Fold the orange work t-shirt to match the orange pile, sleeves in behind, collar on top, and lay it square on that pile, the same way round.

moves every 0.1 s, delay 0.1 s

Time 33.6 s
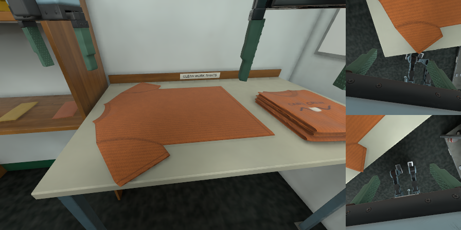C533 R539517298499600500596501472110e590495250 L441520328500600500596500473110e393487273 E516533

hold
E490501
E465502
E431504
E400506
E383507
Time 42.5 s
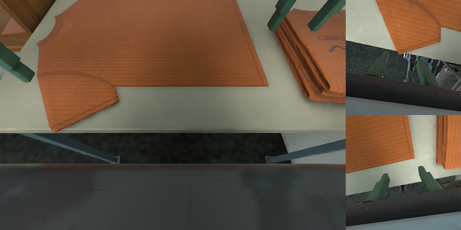C564 R552542314500600500600500500064e615507273 L431546288500600501600500500061e373485239 E500564

R500531497 L504525493
R500528498 L503523495
R501525498500500500496 L502521497499500500497
R500522499e504507499 L501519498
R500520500 L501517498
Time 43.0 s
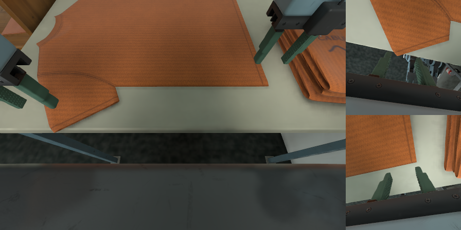C564 R553558312500600500600500499051e619515274 L433559285500600500600500500052e372487242 E500564

R500517499 L501515499
R500515499 L501512499
R500509500 L500507499
R500503500
hold
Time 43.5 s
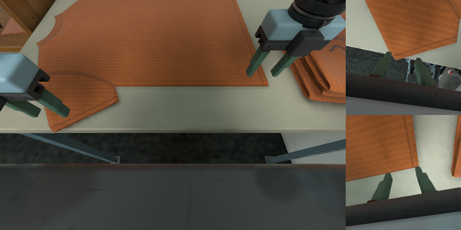C564 R553566312500600500600500500051e619518274 L434566284500600500600500500052e372488244 E500564

hold
R501505501 L500505501
R501510501 L500511501
R501514501 L500515501
R500516501 L500515501
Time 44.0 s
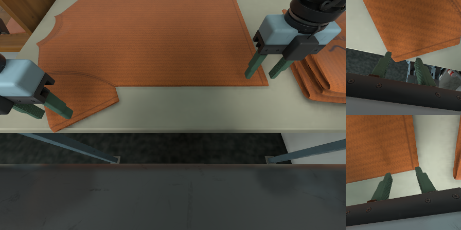C564 R553569312500600501600500500051e620519274 L434570284500600500600500500052e373489245 E500564

R501515501 L500515501
R501512501 L500512500
R500507500 L500507500
hold
R500500500499499500497 L500500500500501500497
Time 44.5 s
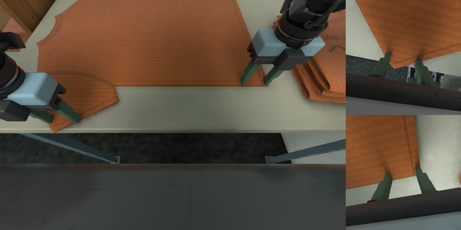C564 R553575313500600501600500499051e620522274 L434576285500600500600500500052e373490249 E500564

R500500500499499500508
R500501500500500500490
hold
R500500500500500500506
hold
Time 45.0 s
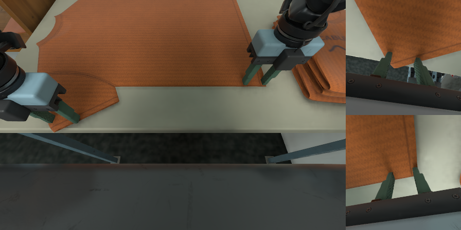C564 R553576313500600500600500500041e620522274 L434576284500600500600500499049e373490249 E500564

hold
hold
R500502500 L500502500
R500504500 L500504500
R500504500
L500502500
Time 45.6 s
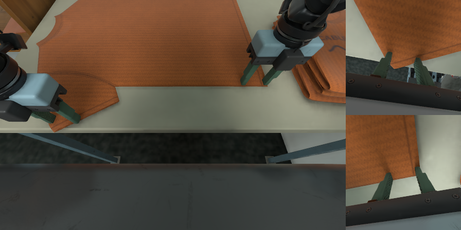C564 R553576313500600500600500500050e620522275 L434576285500600500600500499049e373490249 E500564

L500502500500499500500
hold
L500502500500500500500
hold
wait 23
R499503500500500500494 L500502500500500500495
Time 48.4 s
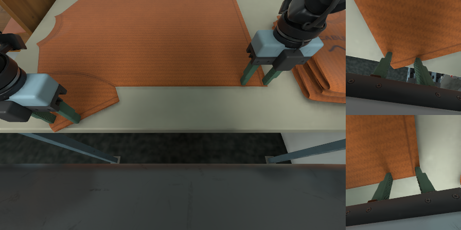C564 R553576313500600500600500500050e620522275 L434576285500600500600500500049e373490249 E500564

R498503500500500500490e498497501 L500502500500500500490
R498503500499500500490 L499502500499500500492
R498503500499500500490 L499502500499500501490
R497503500
R497503500500500500493 L500502500500500500495
